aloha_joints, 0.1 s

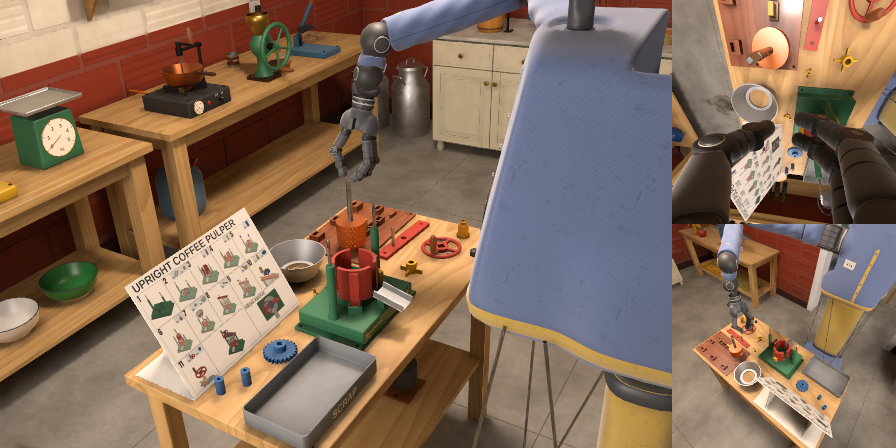R joints 111 65 -122 111 -59 11 -41, 705 -399 290, 10 29 -95, -99 7 -9, 23, tips 0 -23 177, 15 22 178, -15 22 178. Torso joints 800. Base. Camera -177 1094 1057, 47 -75 -47, -86 -50 -6
[1.939, 1.143, -2.125, 1.933, -1.034, 0.197, -0.724, 0.15, 0.000, -0.023, 0.177, 0.015, 0.022, 0.178, -0.015, 0.022, 0.178, 0.800, 0.000, 0.000, 0.000]

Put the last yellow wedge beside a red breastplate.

[1.926, 1.184, -2.127, 1.811, -1.025, 0.309, -0.865, 0.15, 0.000, -0.024, 0.177, 0.015, 0.023, 0.178, -0.015, 0.022, 0.178, 0.801, 0.000, 0.000, 0.000]
